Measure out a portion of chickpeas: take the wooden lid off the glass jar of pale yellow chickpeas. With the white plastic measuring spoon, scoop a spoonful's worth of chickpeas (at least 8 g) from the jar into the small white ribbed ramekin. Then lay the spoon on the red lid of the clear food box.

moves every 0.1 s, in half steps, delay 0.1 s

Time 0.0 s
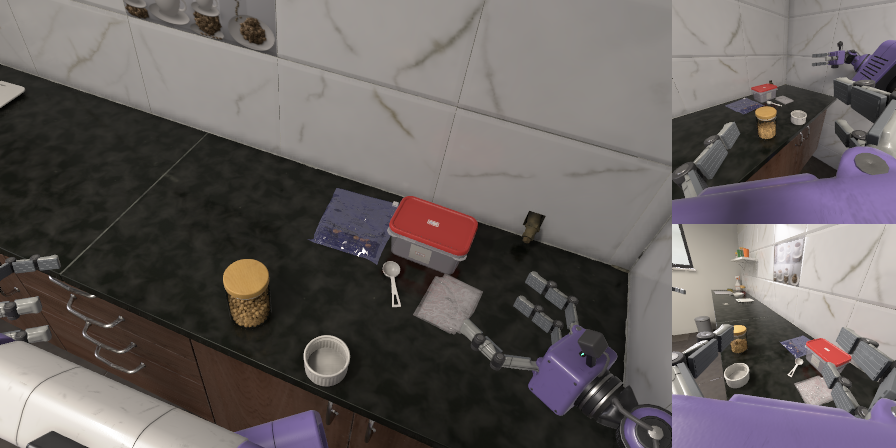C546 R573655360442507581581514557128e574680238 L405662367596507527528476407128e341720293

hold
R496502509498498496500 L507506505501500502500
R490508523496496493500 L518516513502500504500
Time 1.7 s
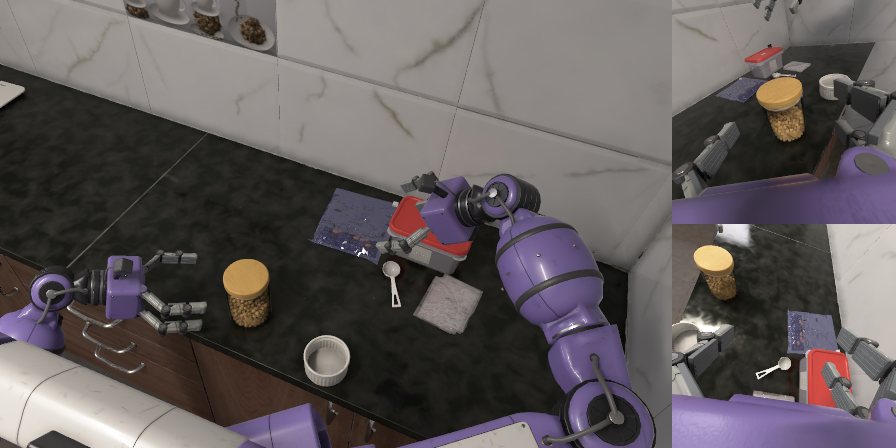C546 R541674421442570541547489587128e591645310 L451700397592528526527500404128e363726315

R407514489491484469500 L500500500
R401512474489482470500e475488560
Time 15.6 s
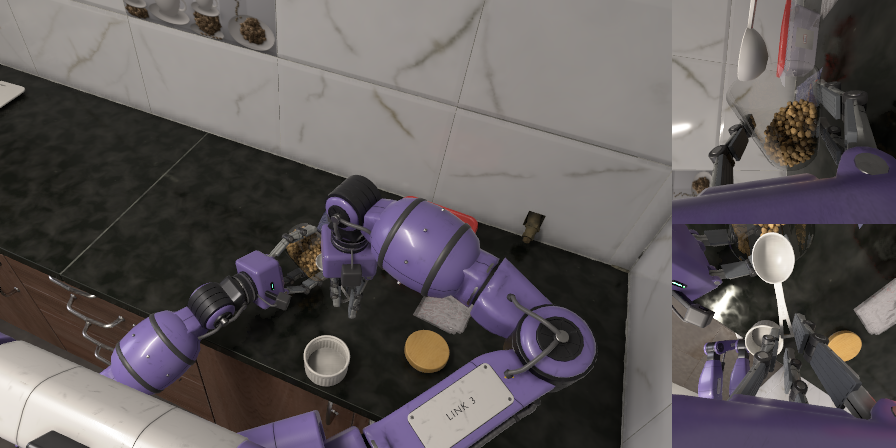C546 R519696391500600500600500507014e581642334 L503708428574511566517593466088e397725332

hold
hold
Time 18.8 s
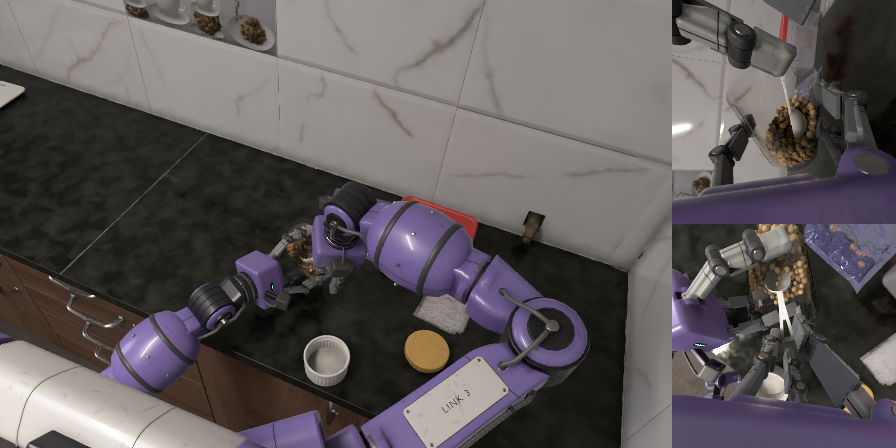C546 R511702409488597523599510511013e580642337 L503708428574511567516593466088e397725332

R496508506519502511500
R498504501525500514500
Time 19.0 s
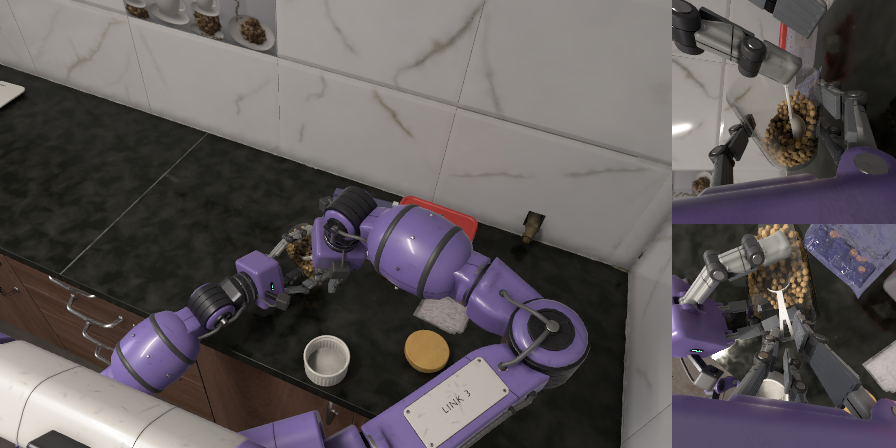C546 R510703410486595527599512511013e580642336 L503708428574511567516593466088e397725332

R501498497529500517500e532520443
R504496491529500517500
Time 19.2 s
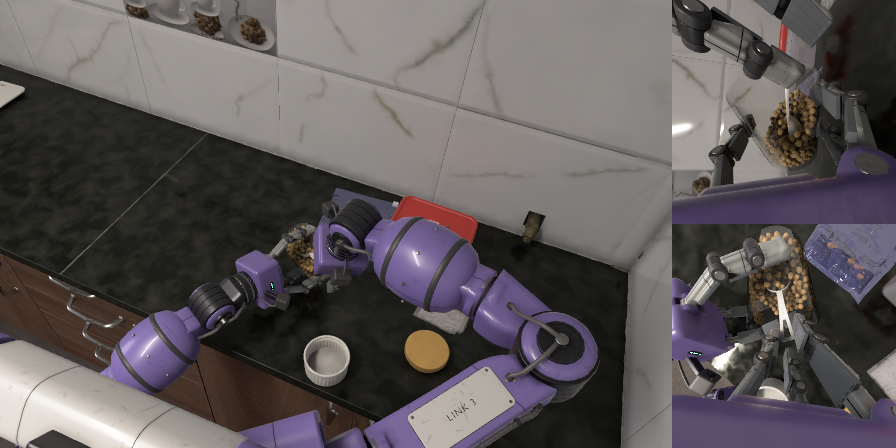C546 R510704410481592536598515512013e583645331 L503708428574511566516593467088e397725332

R507496483524500512500
R509496478519500511500
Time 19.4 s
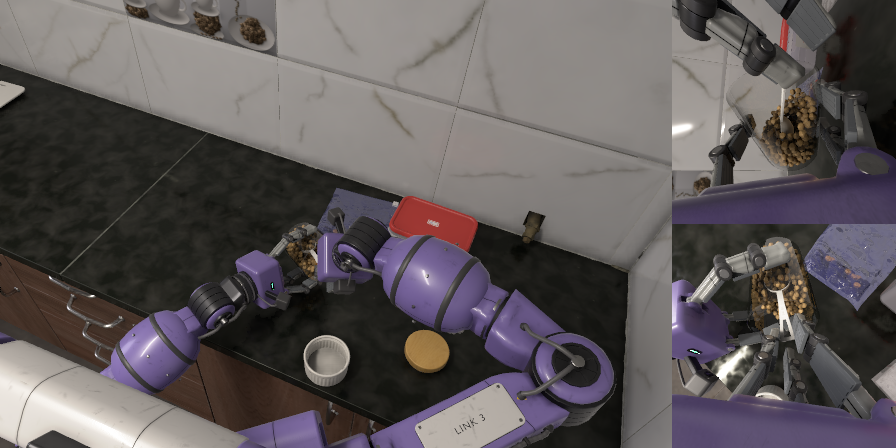C546 R510704410476586545597520514013e587647324 L503707428574511566516593467088e397725332

R508496480513500507500
R506498486506500504500
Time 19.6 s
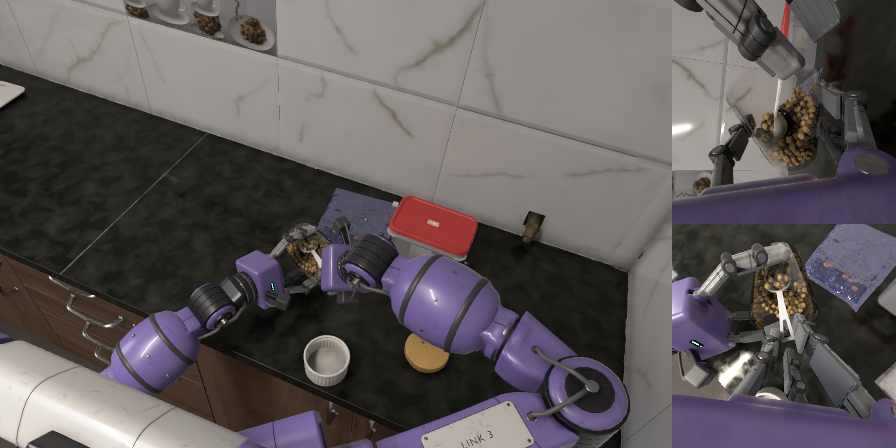C546 R511703407473581552596522515013e589650318 L503708428574511566516593467088e397725332

R503500492
Re502494495
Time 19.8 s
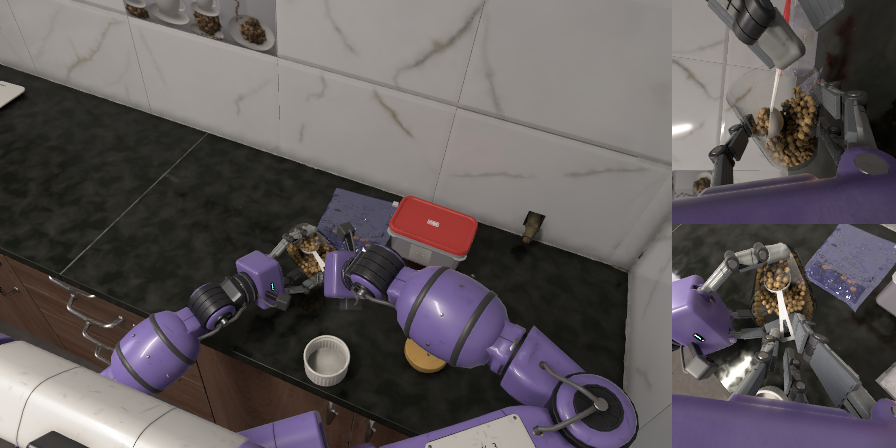C546 R512703406472579554596523516013e591651314 L503708427574511566516593467088e397725332

hold
hold
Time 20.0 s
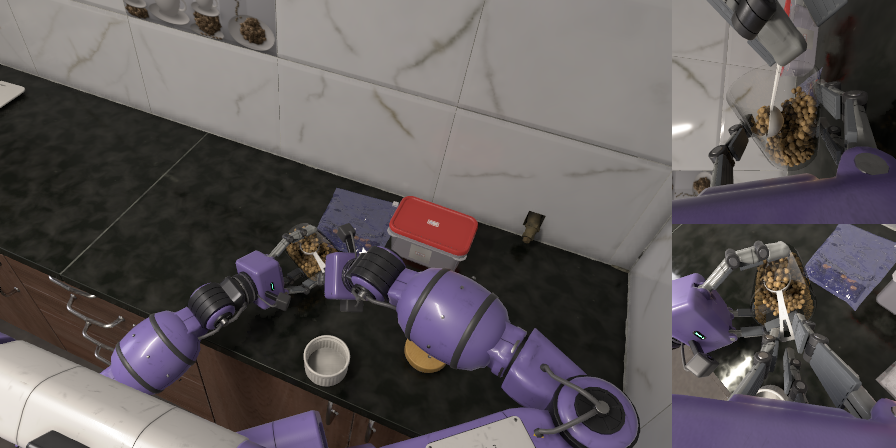C546 R512703405472579554596524516013e591651314 L503708428574511566516593467088e397725332

R500498500501500502500
hold
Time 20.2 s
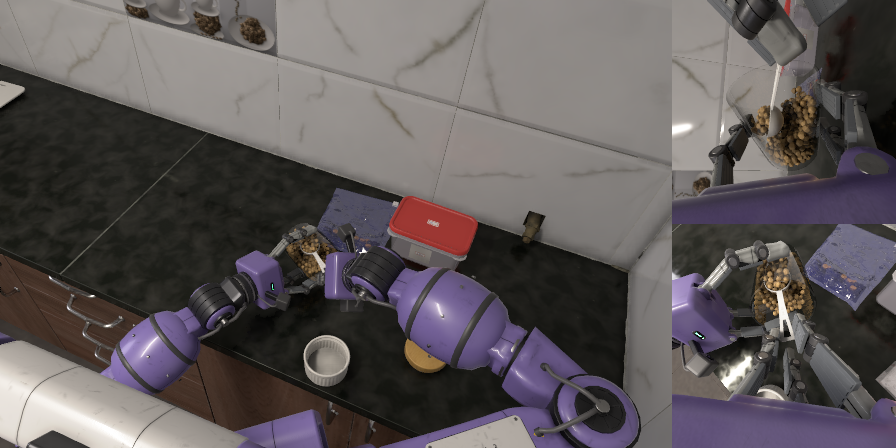C546 R512703405472579554596523516013e591651314 L503708428574511566516593467088e397725332

hold
hold
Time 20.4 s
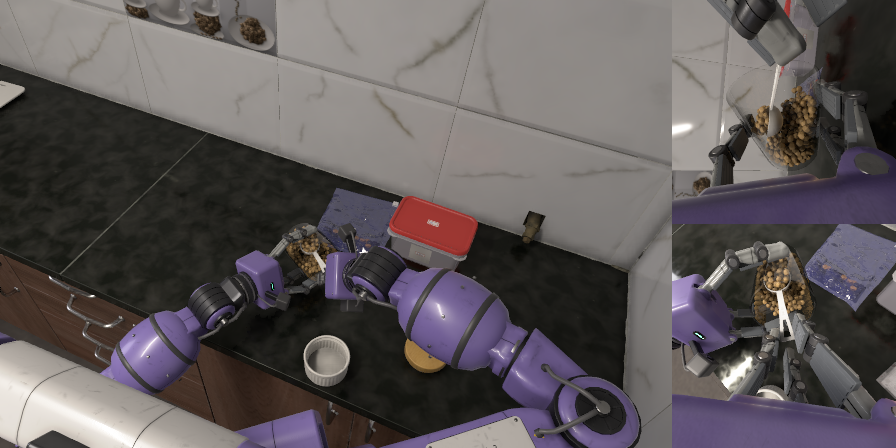C546 R512703406471579554596524516013e591651313 L503708428574511566516593467088e397725332

hold
hold
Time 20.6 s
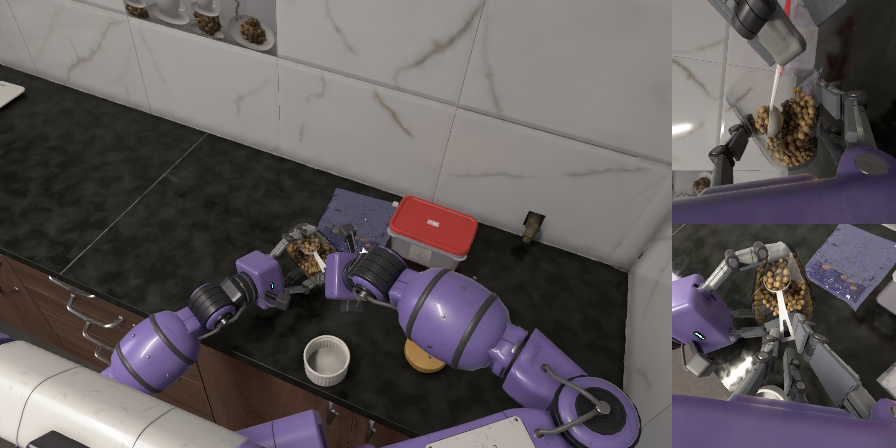C546 R512703406471579554596524516013e591651313 L503708428574511566516593467088e397725332

hold
R505498493497500499500
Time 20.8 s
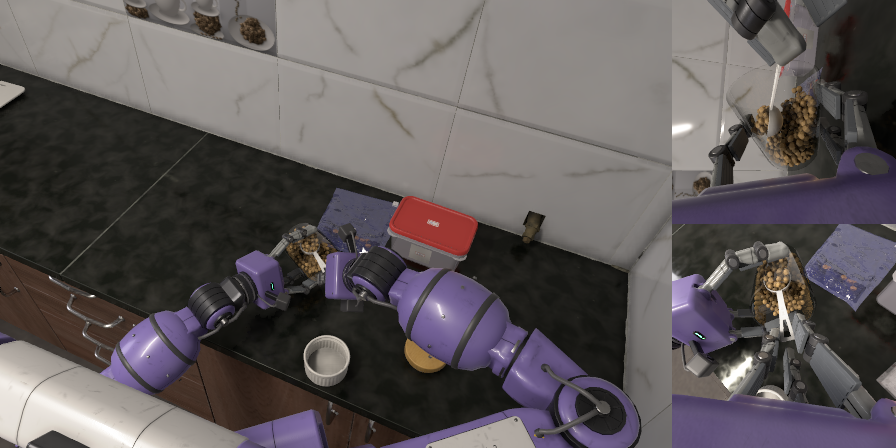C546 R512703406471579554596524516013e591651313 L503708428574511566516593467088e397725332

R512494485490500498500
R522488473486498498500
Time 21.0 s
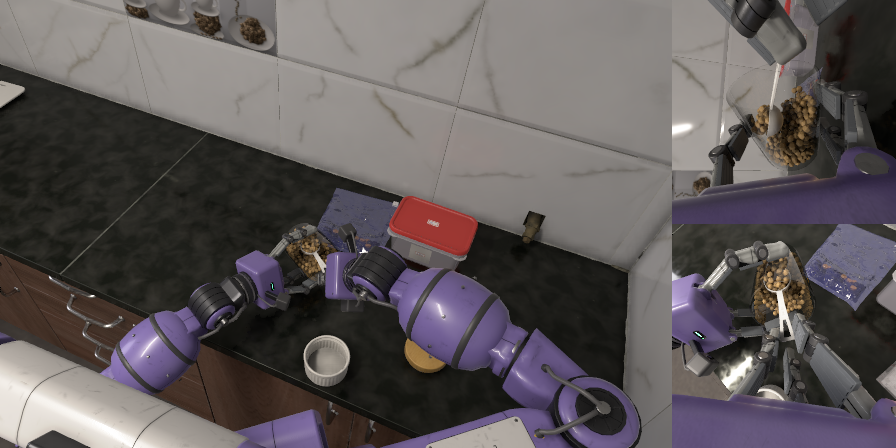C546 R513703405471579554596524516013e591651313 L503708428574511566516593467088e397725332

R529484465483494498500
R534484460486484498500
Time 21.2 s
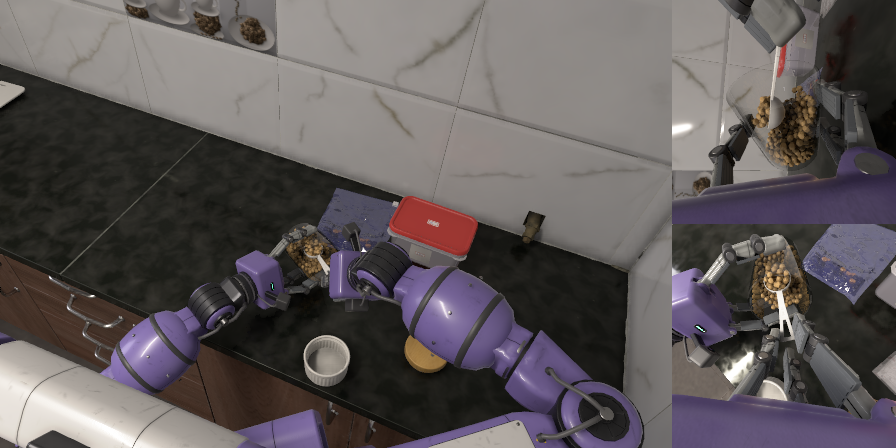C546 R515701402472582549596524515013e591651311 L503708428574511566516593467088e397725332

R536488457492476497500
R537496449497472499500e511520438
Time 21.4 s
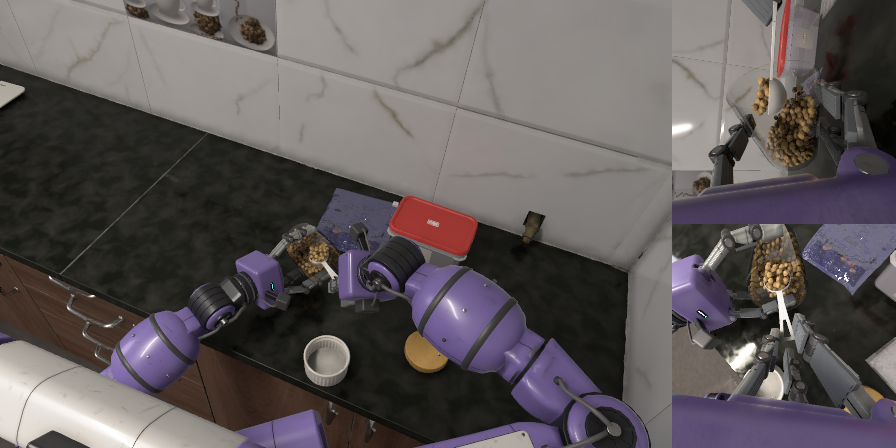C546 R519700398470585543595525519013e592652308 L503708428574511566516593467088e397725332

R535506441499468498500
R532514436501464497500
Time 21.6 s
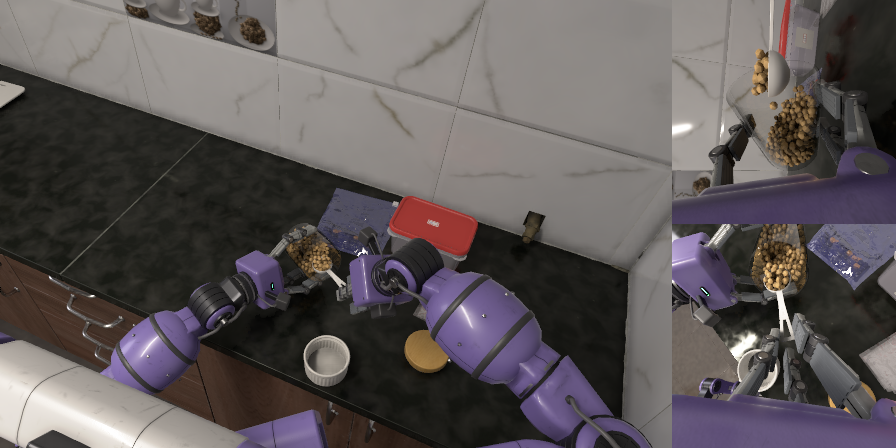C546 R523699393466586539593524528013e593655301 L503708428574511566516593467088e397725332

R529518433499464498500
R528522432499464498500
